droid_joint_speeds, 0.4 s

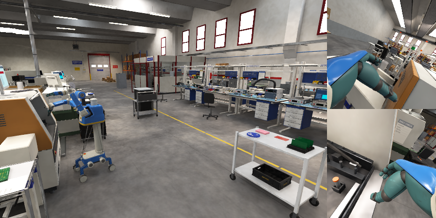R joints 69 100 -66 111 66 -98 138, 509 -520 1022, 33 -7 -94, -26 -97 -2, 60, tips 15 9 124, 21 84 125, 4 84 125. L joints 71 89 0 87 80 -79 83, 530 411 1476, 69 -63 -35, -70 -70 -14, 96, tips 15 12 123, 21 -106 124, 4 -106 125. Torso joints 545. Base. Camera 790 2941 1805, -62 -75 -23, -77 64 -1

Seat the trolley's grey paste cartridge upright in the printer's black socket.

done
